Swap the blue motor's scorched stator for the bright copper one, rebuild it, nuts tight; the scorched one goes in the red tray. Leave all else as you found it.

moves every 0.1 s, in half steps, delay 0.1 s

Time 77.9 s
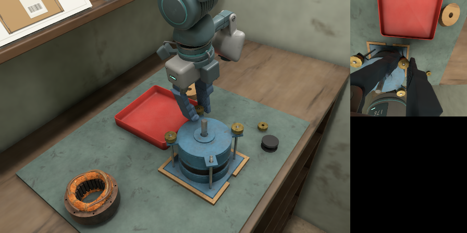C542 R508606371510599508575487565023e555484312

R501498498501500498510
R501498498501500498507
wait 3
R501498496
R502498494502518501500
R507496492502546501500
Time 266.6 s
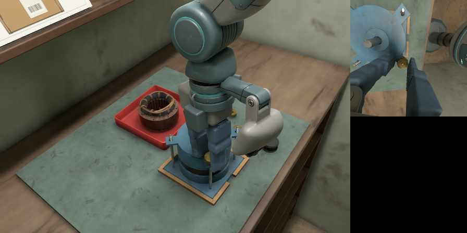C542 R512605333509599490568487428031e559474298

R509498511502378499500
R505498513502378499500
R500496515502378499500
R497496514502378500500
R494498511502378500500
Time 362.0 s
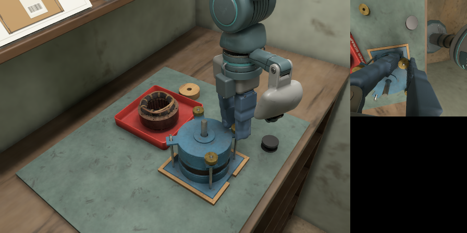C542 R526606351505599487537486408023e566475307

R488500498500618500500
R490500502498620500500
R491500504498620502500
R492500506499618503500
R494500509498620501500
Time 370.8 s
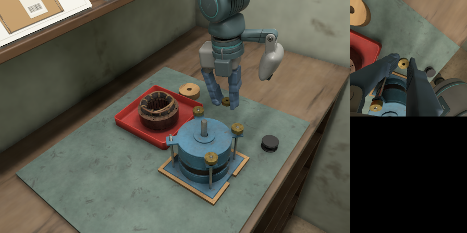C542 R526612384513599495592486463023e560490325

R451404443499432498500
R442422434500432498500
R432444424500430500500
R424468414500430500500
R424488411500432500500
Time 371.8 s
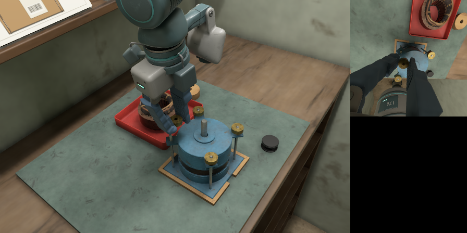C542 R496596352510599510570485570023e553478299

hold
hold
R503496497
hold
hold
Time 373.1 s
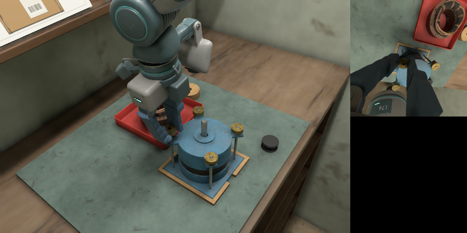C542 R493601353509599510563486576023e550481301

R503506497
R502506496
hold
hold
hold
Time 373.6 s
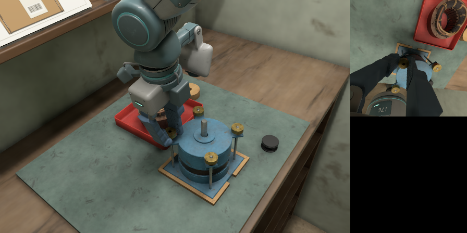C542 R493603353509599510563486576023e549482302

R502502499
R502508499
R502510499
R502506496501502502500
R503500495501522502500
R505500493500548500500
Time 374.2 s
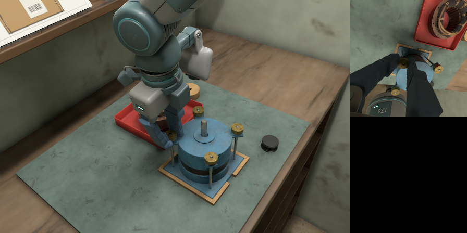C542 R493605353509599511564486576023e548483302

R507500490500582500500
R508500488500606500500
R507500485499620502500
R504500484497622501500
R500500486498622502500
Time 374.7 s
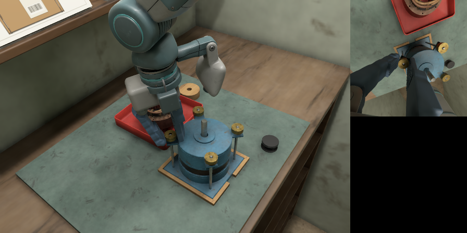C542 R494605351513599503598486515023e547484304

R499500486498622500500
R496500487500622500500
R494500489500622500500
R492500491498624501500
R492500494499624502500
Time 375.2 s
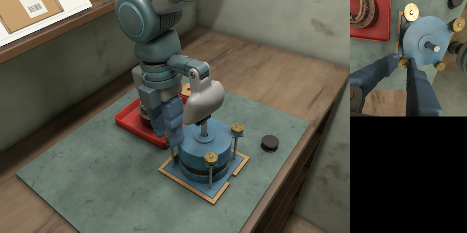C542 R493605348509599490561487422023e548485307

R490500497499622502500
R490500500498622501500
R490500502498622502500
R493500505498622500500
R494498507498622501500
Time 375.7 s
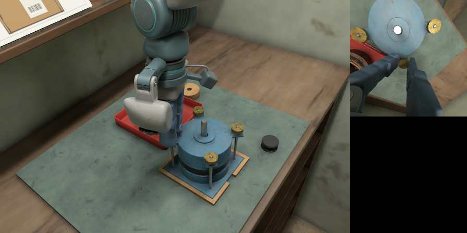C542 R490605347495599488462487409023e551483307

R494498509498624501500
R498498511497624503500
R500498512498622503500
R503498511499622504500
R505498511500622504500
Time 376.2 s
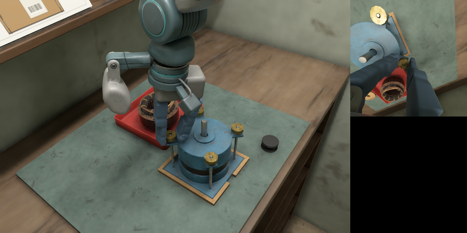C542 R488605350487599499401487490023e553481304

R507498509500620504500
R510498509501618502500
R511498507501618502500
R513498505501620501500
R515498503500620503500
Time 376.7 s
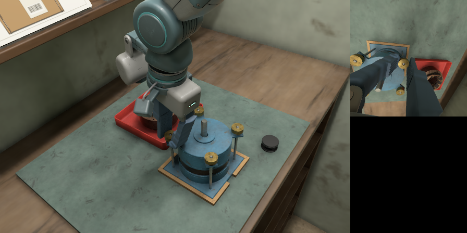C542 R489605353493599511442487580023e552480302

R515498500501616503500
R511498498502578500500
R506498498502534500500
hold
hold
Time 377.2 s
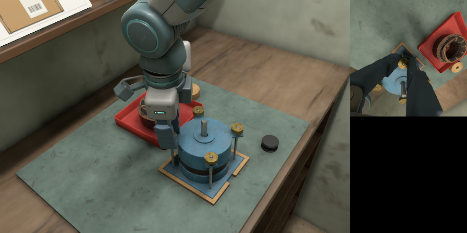C542 R491605354502599513514486598023e550481301

R502498498502500500510
R502498498502500500508
hold
hold
R499498496500496500500
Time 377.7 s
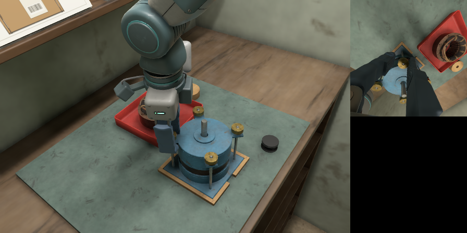C542 R492605354502599514515486598031e550481301

R498496498500472500500
R494494501500442500500
R490494499500410500500
R488496496502392500500
R490498492502382500500
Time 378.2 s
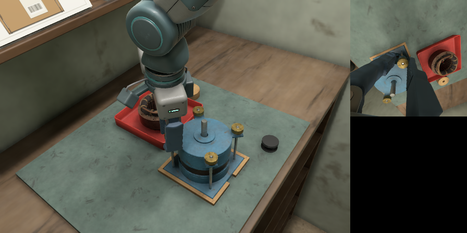C542 R490605354496599513469486594031e551481301

R490498489500380500500
R492498487500380500500
R494498484500380500500
R497496483502380499500
R501496483502380499500
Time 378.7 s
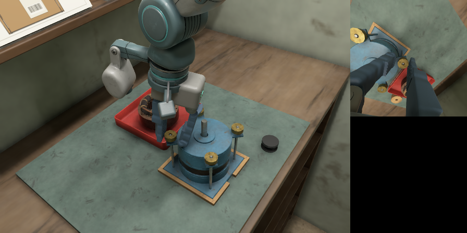C542 R487605351487599503403486520031e553480303

R504498481500380500500
R508498483500380500500
R509498484500380500500
R512498486501380498500
R515498489501380499500
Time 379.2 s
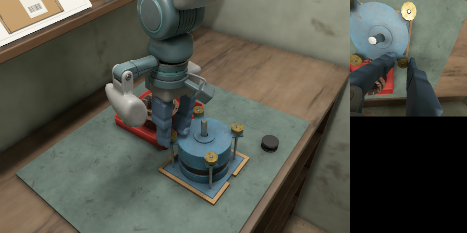C542 R488605348490599490434486426031e552482306

R516498491500382500500
R517498495499382498500
R518498498502380498500
R518498500502380498500
R516496503500380498500
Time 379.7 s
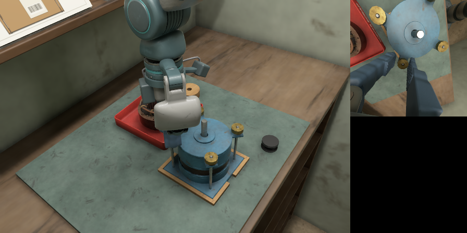C542 R492605347504599487532487406031e549485307

R514496508501382498500
R512498511501382498500
R508498512501380499500
R504496511502380499500
R502496512502382499500
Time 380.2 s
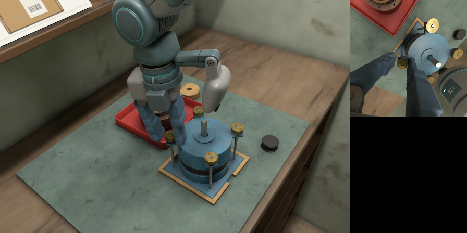C542 R495605350514599497597486481031e547485305

R499498512502382500500
R495498511500380500500
R493498508500386500500
R495498504502424501500
R497498500503468500500
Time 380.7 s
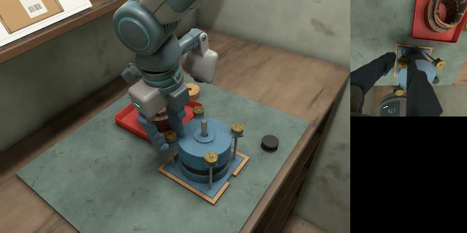C542 R494605353509599510568487572031e548483303

hold
R500496497500500500500
hold
hold
R503498497500500500469
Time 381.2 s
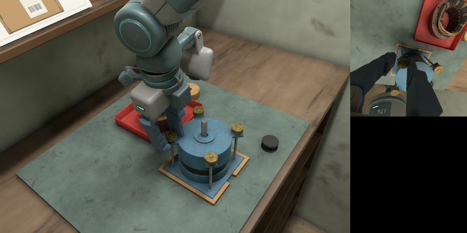C542 R493605353509599511563486576031e548483302

hold
hold
hold
hold
hold
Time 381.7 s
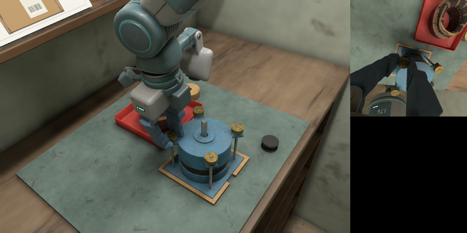C542 R493605353509599511563486577023e548483302

R503496497500512500500
R505496496500534500500
R506496492500562500500
R507498490500592500500
R507498488500612500500
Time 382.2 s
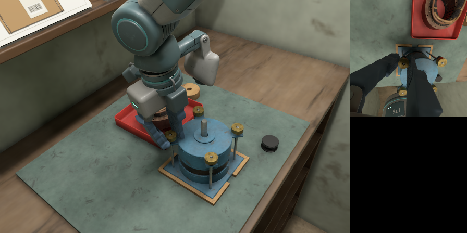C542 R494605352512599508583486554023e548483303

R506498485500620500500
R504498485499620502500
R501498486500622502500
R498498486500622500500
R496498489498622501500
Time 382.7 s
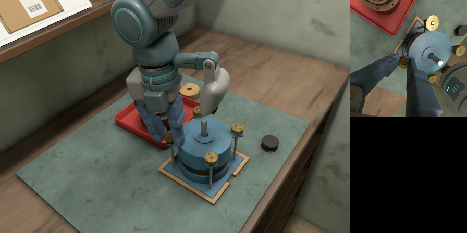C542 R494605349512599494588487455023e547485305

R493498490498620501500
R491498492499622501500
R492496495498622499500
R491496497498622499500
R492496499498622502500
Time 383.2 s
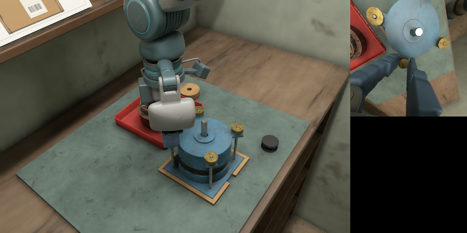C542 R491605347501599487504487401023e549485307

R492496503498622502500
R493496504499622502500
R495496507498620501500
R497496508498620501500
R498496509499622502500
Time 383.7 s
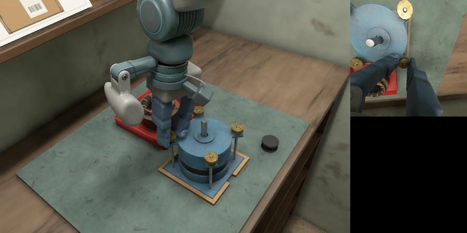C542 R488605349489599493416487448023e552482306

R501496512499622502500
R504496511499622504500
R506496510500620504500
R508496509500618502500
R510496507501616502500
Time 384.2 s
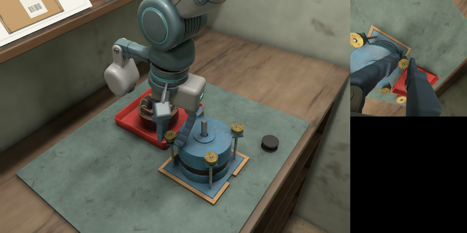C542 R488605352489599506413487548023e553480303

R512496506501618502500
R513496504501620501500
R515496502501622503500
R513496498501604503500
R508496499502560500500
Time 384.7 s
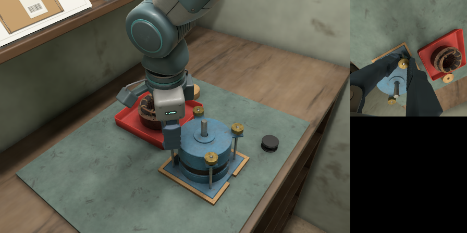C542 R491605354500599513498487599023e551481302

hold
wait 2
R502496498502500500510
R502496498502500500508
hold
hold
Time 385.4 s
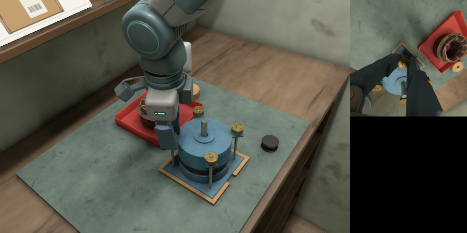C542 R492605354502599513514486598025e550481302

R500496498500488500500
R496496501500460500500
R492496501500428500500
R490496496502402500500
R489496493502388500500
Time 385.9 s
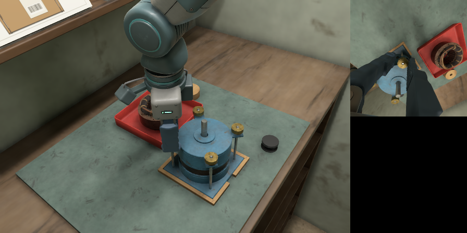C542 R491605354499599514489486598031e550481302

R488496490502382501500
R491498488500380500500
R492498485500380500500
R495498484500380500500
R498498481500380500500
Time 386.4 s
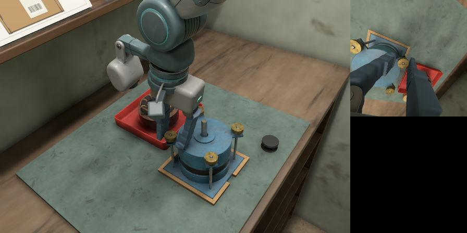C542 R488605352488599506410486542031e553480303

R502498481500380500500
R505498482500380500500
R509498483500380500500
R511498485501380498500
R515498486501380498500
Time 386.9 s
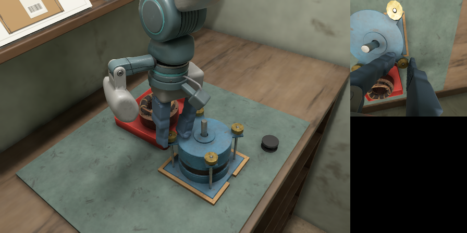C542 R488605348488599492419486443031e552482306

R514498489501380499500
R516496492500382500500
R518496496500382500500
R518498500500380500500
R516498503502380498500
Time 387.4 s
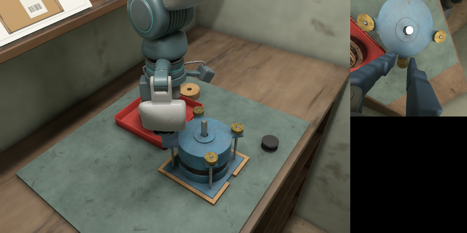C542 R491605347501599486509486401031e550484307

R515498507502380499500
R513498509501382498500
R512498510501382498500
R507496512502382499500
R503496512502380499500
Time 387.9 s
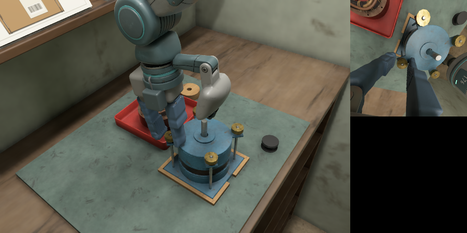C542 R495605349512599494590486458031e547485306

R501496512502380500500
R498498512502380500500
R492498511502382500500
R491498507501400498500
R493496503501442498500
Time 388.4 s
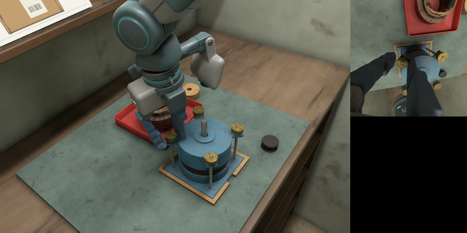C542 R494605353511599508581486558031e548483303

R500498497500480500500
R503498497
hold
R502496499501500502469
hold
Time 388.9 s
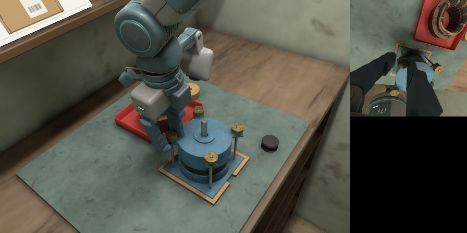C542 R493605353509599510563486576031e548483302

hold
hold
R503496497500502500500
R503498497500520500500
R506498495500544500500
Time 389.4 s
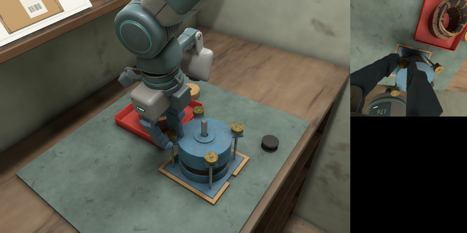C542 R493605353508599511563486576023e548483302

R506498492500576500500
R508498488500602500500
R507498486499616502500
R504498484499620502500
R501498484498622500500
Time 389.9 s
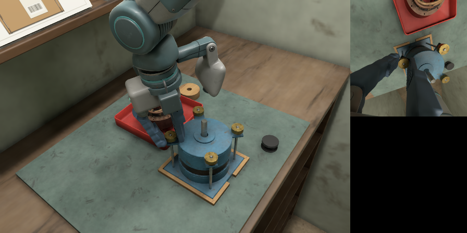C542 R494605351513599503597486519023e547484304

R500498486498622500500
R497498486498622500500
R494498487498620501500
R493498491498620501500
R491498492499622502500
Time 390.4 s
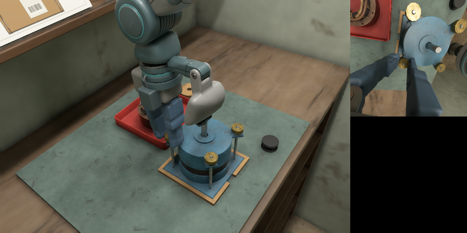C542 R493605348509599490564487424023e548486307

R489498494498622499500
R490498497498622499500
R490496501498622502500
R490496504498622502500
R491496505499620503500
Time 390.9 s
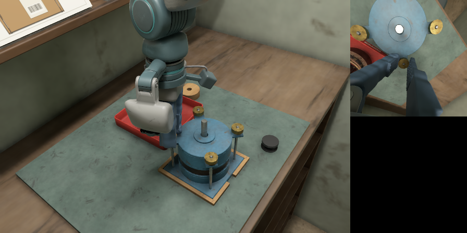C542 R490605347495599488465487407023e551484307

R494496509499620503500
R496496510499622504500
R498496511498622503500
R500496511499620504500
R505496511500620502500
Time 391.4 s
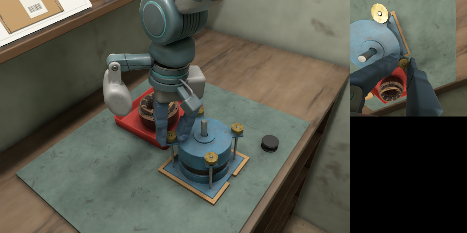C542 R488605350487599498402487486023e553481304

R507496510500620502500
R509496510501618502500
R511496508501618502500
R512496505501618502500
R513496503500620503500
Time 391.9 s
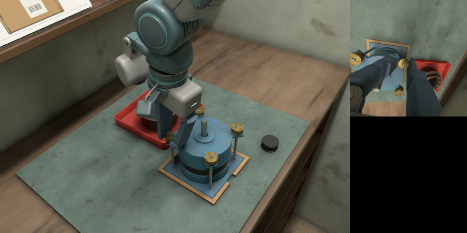C542 R489606353492599510439487578023e552480302

R515496501501620503500
R511496499501588502500
R506496498502542500500
hold
hold
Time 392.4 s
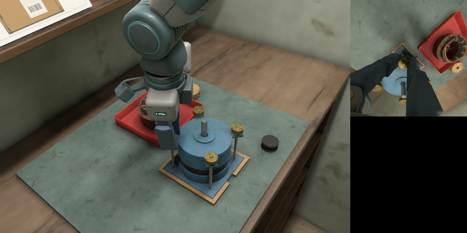C542 R492606354502599514514486598023e550481302

R502496498502500500510
R502496498502500500508
hold
hold
R502498498500498500500
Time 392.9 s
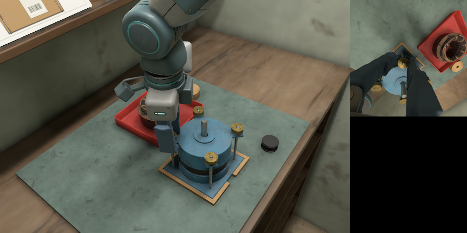C542 R492605354502599514515486598031e550481301

R498498498500478500500
R494496501500448500500
R490494499500416500500
R488496496502394500500
R489498492502384500500
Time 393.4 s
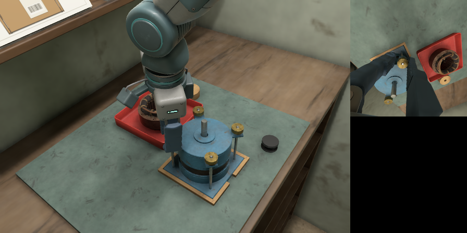C542 R490605354496599513473486595031e551481302

R489498489500382500500
R492496487500380500500
R493498484501380499500
R498496482502380499500
R499498481500380500500
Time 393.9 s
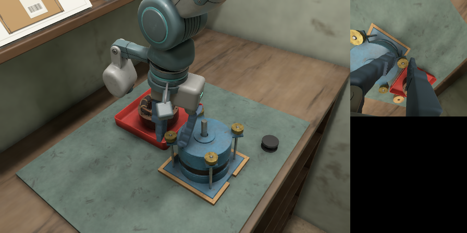C542 R487605351487599504404486525031e553480303

R503498481500380500500
R507498482500380500500
R510496484500380500500
R512498486500380500500
R514500489501380498500
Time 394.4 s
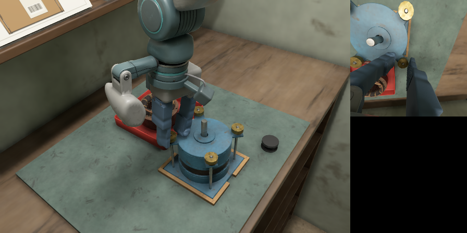C542 R488605348490599490431486429031e552482306

R515498490502380499500
R517496494502382499500
R518496497500382500500
R518498501500380498500
R515500505500380498500
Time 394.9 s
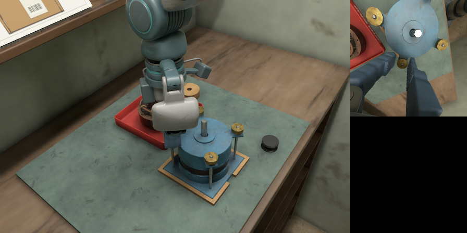C542 R492605347503599486527486405031e549484307

R512498507503380499500
R512496508503382499500
R510496510501382499500
R507498512502382499500
R503498514502380499500
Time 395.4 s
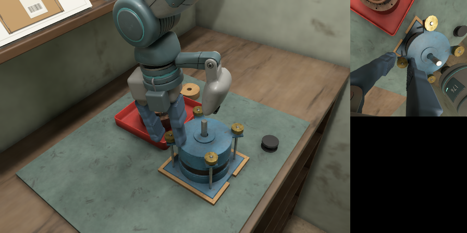C542 R495605349513599497596486476031e547485305

R500496514502380500500
R495496512502382498500
R491498508502384499500
R491498504502414501500
R497498500500458500500
